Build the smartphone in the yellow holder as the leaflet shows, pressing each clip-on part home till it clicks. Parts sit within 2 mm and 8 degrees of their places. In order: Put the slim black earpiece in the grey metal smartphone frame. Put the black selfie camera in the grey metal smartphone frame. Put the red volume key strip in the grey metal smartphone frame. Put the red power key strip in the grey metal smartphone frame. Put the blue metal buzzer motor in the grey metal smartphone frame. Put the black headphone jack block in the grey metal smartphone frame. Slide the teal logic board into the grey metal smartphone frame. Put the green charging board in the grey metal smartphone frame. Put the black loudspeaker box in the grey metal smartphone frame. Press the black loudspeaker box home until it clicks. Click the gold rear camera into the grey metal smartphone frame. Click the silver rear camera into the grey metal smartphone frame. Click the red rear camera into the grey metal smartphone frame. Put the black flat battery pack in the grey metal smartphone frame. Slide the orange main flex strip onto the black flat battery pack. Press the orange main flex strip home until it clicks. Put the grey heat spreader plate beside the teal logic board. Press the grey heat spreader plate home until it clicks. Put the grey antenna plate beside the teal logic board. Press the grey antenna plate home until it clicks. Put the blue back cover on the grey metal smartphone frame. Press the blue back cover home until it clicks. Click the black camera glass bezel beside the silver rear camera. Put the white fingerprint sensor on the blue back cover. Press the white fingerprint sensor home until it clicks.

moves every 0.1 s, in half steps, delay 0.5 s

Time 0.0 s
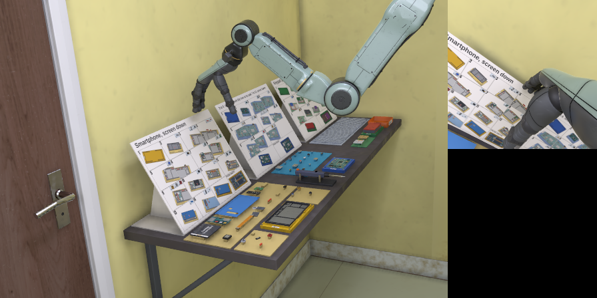C517 R485585659500600500415500553115t519487648i527625649m505626650r484626645e580577626

hold
Rm500498500
Ri497500500m500477498r500488501
Ri495500500m501448482r500451492
Ri493500499m502437455r502431465
Rm502456451r503443438
Rm502482467r504475447
Rm501496487
Rm500499493r500500492
Rm500500494
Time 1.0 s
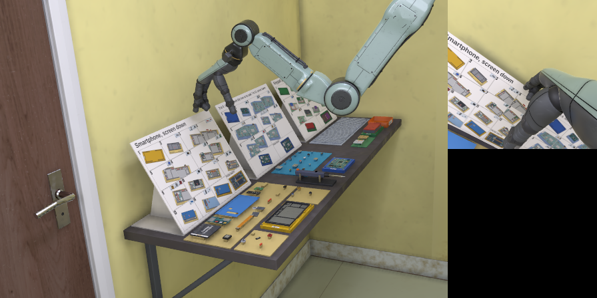C517 R485585659500600500415500553091t519487648i522623649m506570628r483573634e580577626

B495500500
B484500500
B472500500
B466500500
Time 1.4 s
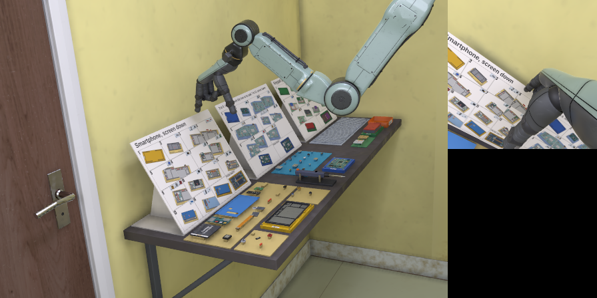C517 R485585659500600500415500553081t520487647i520621650m508553594r487548581e580577626

B470500500
B482500500
hold
hold
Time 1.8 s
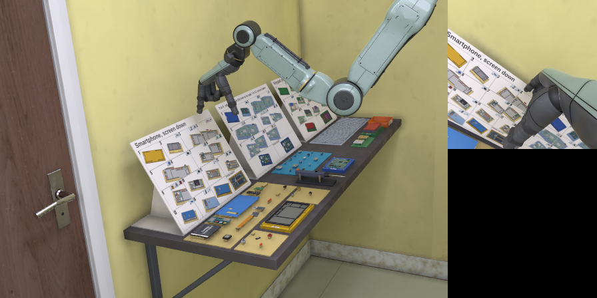C517 R488586658501600500415501553081t520487647i520621650m508553590r487548580e583577624

hold
hold
hold
hold
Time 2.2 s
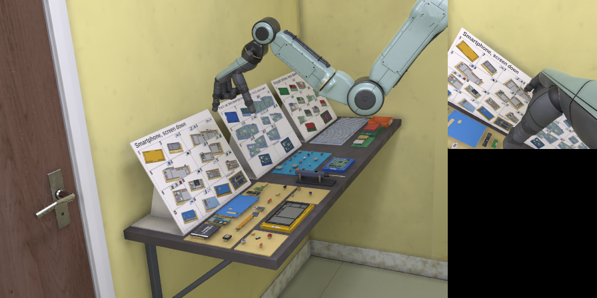C517 R499584651499600500415499553081t520487647i520621650m508553590r487548580e593577617

hold
hold
hold
R503500497i500501500
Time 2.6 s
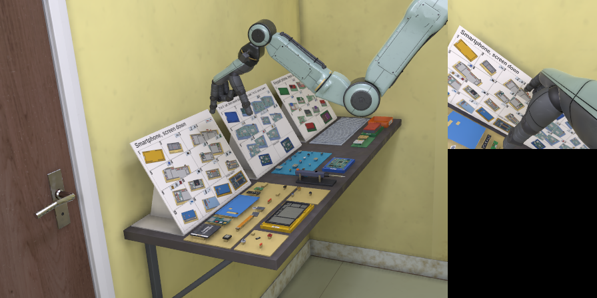C517 R498585651500600500415500553081t520487647i520621650m508553590r487548580e593577618

R504508486500496500500t500503501i500497500
R505520474500490500500t500507501i500493500
R504534459501484502500t500510501i500491500
R506544444501480502500t500510500i500491500
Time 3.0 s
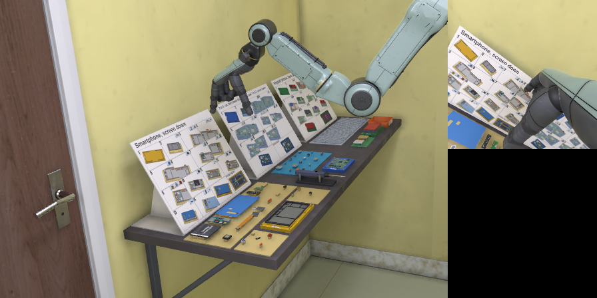C517 R498585652500600500415500553081t520487647i520621650m508553590r487548580e593577618

R510554430500474500500t500510500i500491500
R512560421499472502500t500510500i500490498
R511564419499470502500t500510500i500489492
R510566420499470502500t500510496i501490487
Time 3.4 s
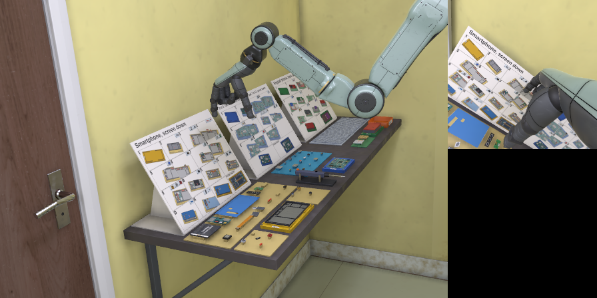C517 R499588647500600500413500549072t520492649i520615650m508553590r487548580e595578616

R510566420499470502500t500511488i502491484
R511564419501470502500t501510484i502492489
R511564419498470501500t502508485i502491495
R511566419498470501500t502508491i501491499
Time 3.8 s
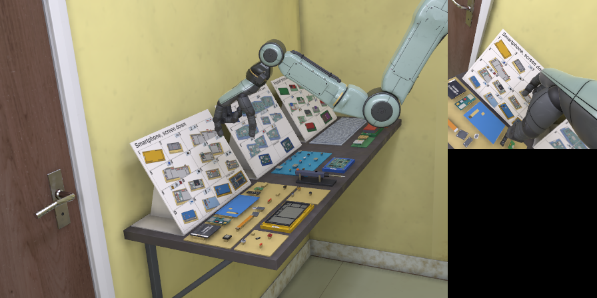C517 R501600632499600500405499530052t520506649i520601649m508553590r487548580e604584611

R510566422499472502500t501509496i501490500
R510566420499472502500t500509499i500495500
R511566419499470502500i501494500
R510566422499470502500t500506500i501495500
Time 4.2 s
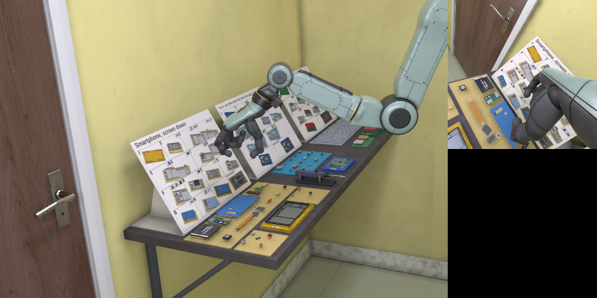C517 R503617611498600500400498504029t521521633i522586631m508553590r487548580e615589604

R511564426499472502500t500507500
R510560430499474502500t500499499i500497499
R507552439498478501500t501506496i502490495m500500497r500500497
R505544453498482501500t500499500i499500500m500500501r499500500
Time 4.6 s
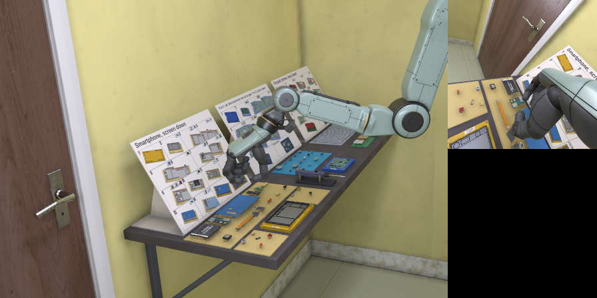C517 R505629596497600500401497485015t522531629i523578631m508553589r487548580e619591601

R502532466499488502500t500502501i499503501m500500501r500500501
R502522479499492502500t500500501i499502501r500500501
R503512489t501507497i502493497m500500497r500501497
R501504498500498500500t500501500i500501500m499500500r500500501
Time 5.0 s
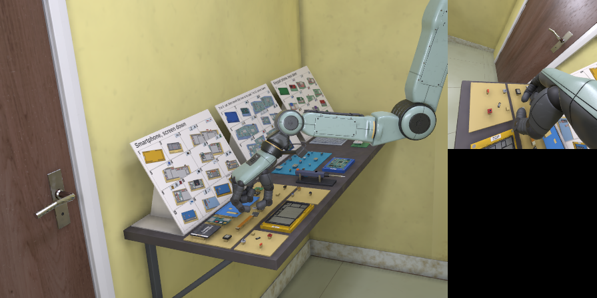C517 R507643580496600499406496465008t522535628i524572630m508553589r487548580e622591599

Rm500500501r500500501
R498498501t499498502
Ri499502501
hold
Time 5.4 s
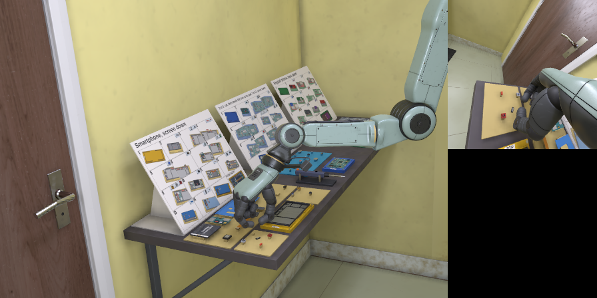C517 R508650573496600498410495457004t522539628i524571630m508553589r487548579e621591598

R500506500
R500518500
R500526500
R500526500
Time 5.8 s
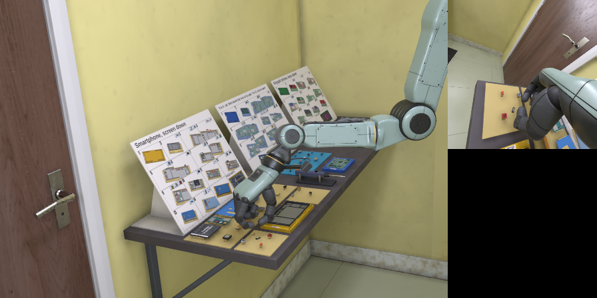C517 R508650573496600498410495456004t522539629i524573630m508552590r486548580e621591598

R500522500
R500516500
R500512500
R500508500
R500506500
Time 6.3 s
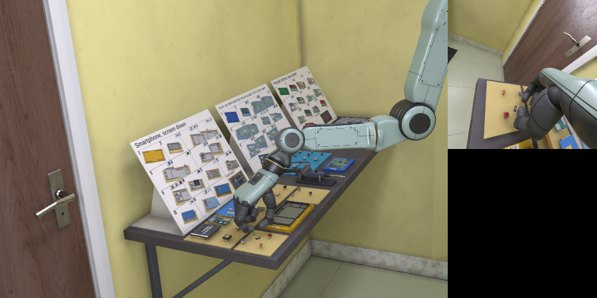C517 R508653573496600498410496456004t522539629i524573630m508553590r486549580e621591598

R500504500
hold
hold
Rt500502500i500498500
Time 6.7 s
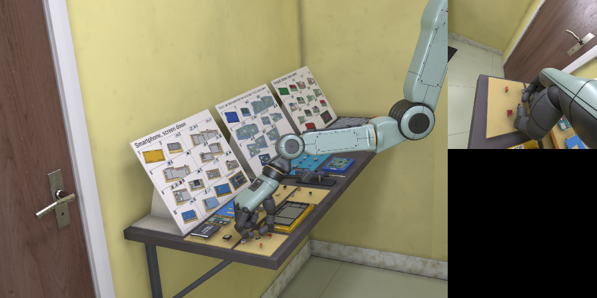C517 R508657573496600498410495456004t522539629i524573630m508553590r486549580e620591598

Rt500506500i500495500
hold
Rt500504500i500495500
Rt500499500i500499500
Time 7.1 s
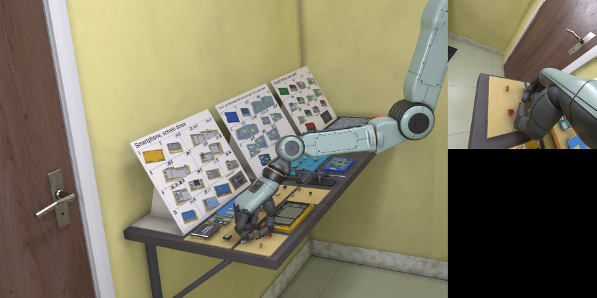C517 R508658573496600498410495456004t522539629i524573630m508553590r486549580e620591598

Rt501501498i501497498m500500499r500500499
Rt501503497i501496497m500499496r500500496
hold
Rt500505498m500500496r500500496
Rm500500496r500500497
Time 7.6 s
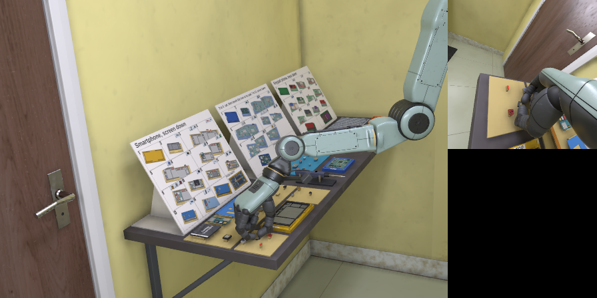C517 R508658573496600498410495456000t522544629i524569631m508552590r486549580e620591598

Rm500500496r500500497
R500498500m500500496r500501497
R502490501500504500500
R506482505499508498500i501495498m500500497r500501497
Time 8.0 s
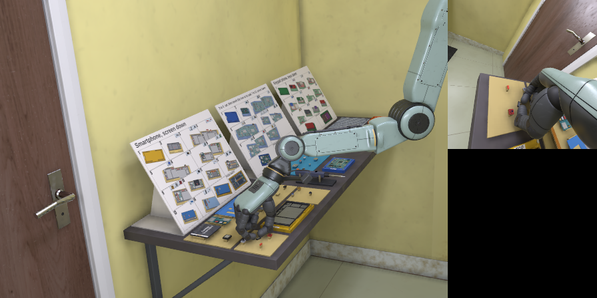C517 R508658573496600498410495456000t522543628i525569631m508552586r486549576e620591598

R513478509499518498500
R519480515500530500500m500501498r500501498
R524484518500536500500
R524488518499538498500
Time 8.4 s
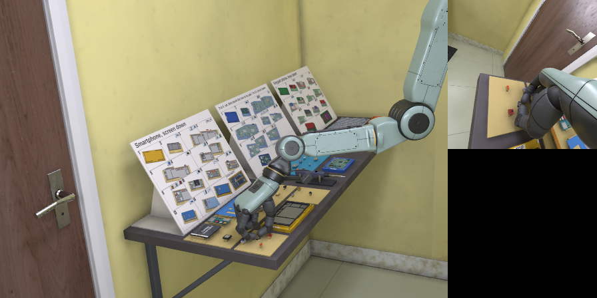C517 R508658573496600498410495456000t522543628i524569631m508552581r486549572e620591598

R524494516499536498500
R522496517501536498500
R522496517501536498500
R524498518501536498500
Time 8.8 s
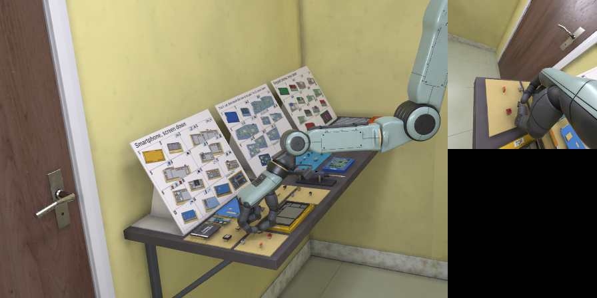C517 R511654575496600498405496470000t522543628i525569631m508552578r486550569e625592597

R524498518501536498500
R524500518501538498500
R524502516499538498500
R524502516499536498500
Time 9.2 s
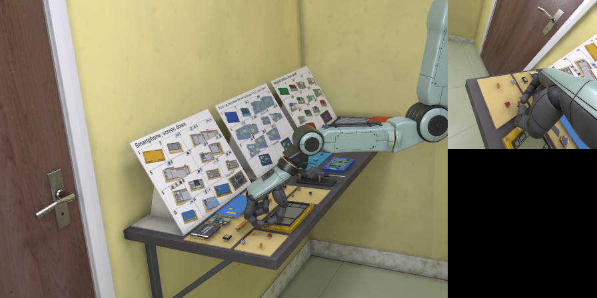C517 R516652578497600499400497498000t522543628i525569631m508553578r486551569e633594597

R522502517501536498500
R522504518501536498500
R519508515501530498500
R515510510501522498500
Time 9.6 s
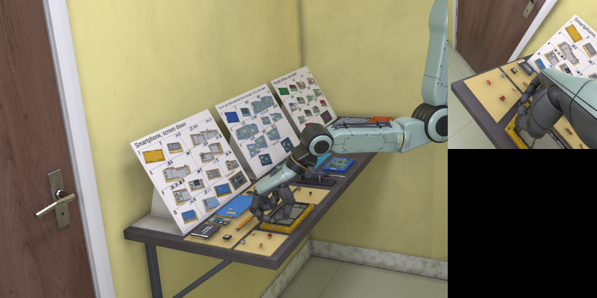C517 R521651583498600500403498526000t522543628i525569631m508553578r486551569e637594597

R508506506501512498500
hold
hold
R500506500500502500500
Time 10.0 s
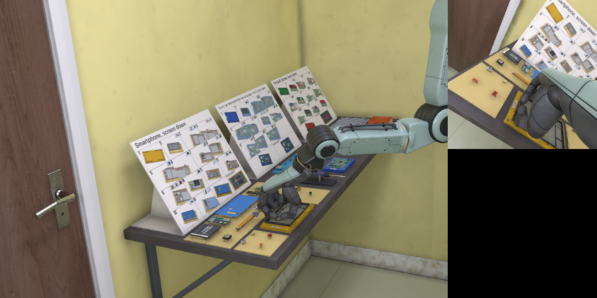C517 R526652586499600500415499552000t522543628i525569631m508553578r486551569e638594597

R500510500500504500500
R500508500500504500500
R500504500499504498500t501504499m500501499r500501499
R502504499
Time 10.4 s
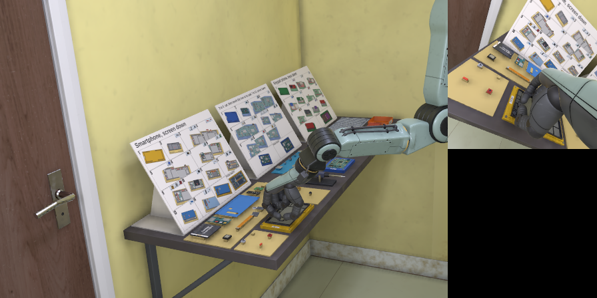C517 R528653588500600500421500561000t522543628i525569631m508553578r486551569e638594597

hold
R501502502
R500502500
hold
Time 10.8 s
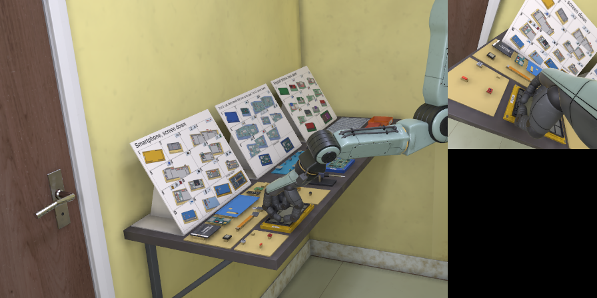C517 R528655588500600500422500563000t522543628i525569631m508553578r486551569e637594596

R500500500
hold
hold
Rt500503498i500497498
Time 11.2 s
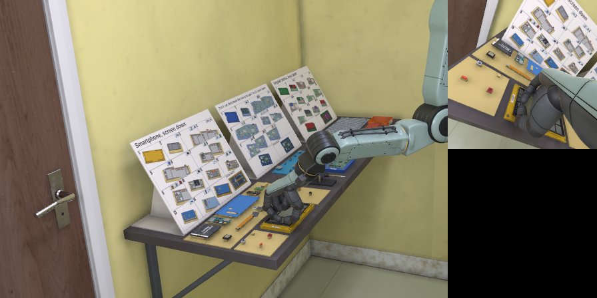C517 R529655588501600500423501563000t522543629i525568631m508554577r486552568e637594596

Rt500501499i500499499
Rt500499500i500501500
hold
Rt500498500i500502500
Rt500496500i500504500m500499505r500498505
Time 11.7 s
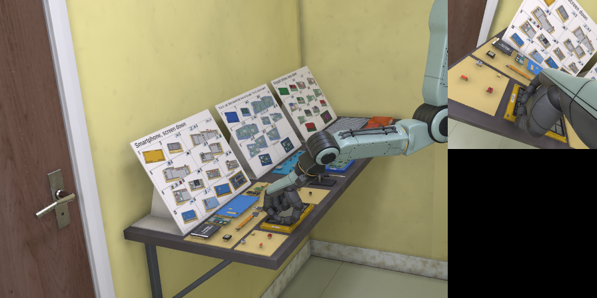C517 R529656588501600500423501563000t522543629i525568631m508554577r486552568e637594596

Rt500498500m500500507r500499506
Rm500500507r500499506
Rm500499506r500499506
Rm500499505
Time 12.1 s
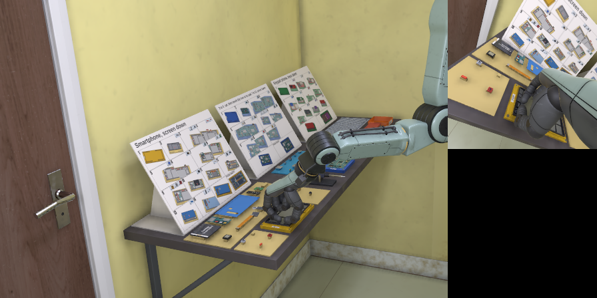C517 R529656588501600500423501563000t522542629i524569631m508554577r486552568e637594596

hold
Rm500500501
hold
R500498500t500502500i500498500m500500501r500499502
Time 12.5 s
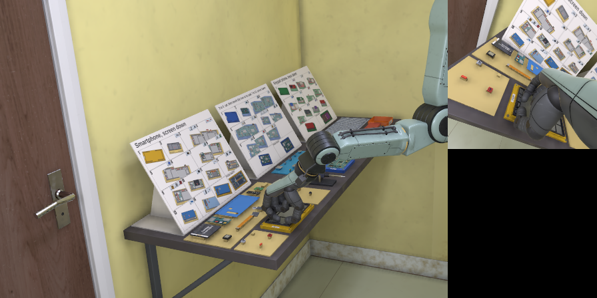C517 R529656588501600500423501563004t522540629i524573631m508553584r486550575e637594596

R501490504t500502499i500498499r500499501
R505482511t500501500i500499500m500500501r500500501
R517480528
R527482548
R537486568500498500500
R543490581
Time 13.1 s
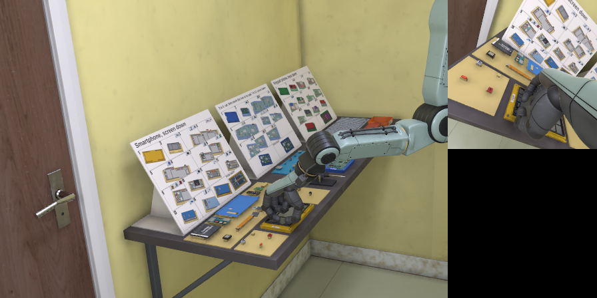C517 R529656588501600500423501563003t522540629i524573631m508552588r487549579e637594596

R547494588501498502500
R548496590502498501500
R548496590502498499500
R547498588502498499500
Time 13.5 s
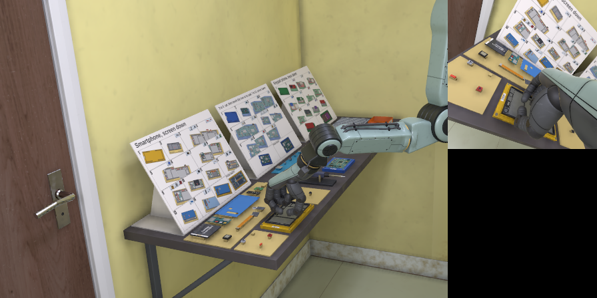C517 R532652594501600500423501563002t522541629i524572631m508552589r487549580e642595598

R546502584502498499500
R542504577502498499500
R534504565
R527506550
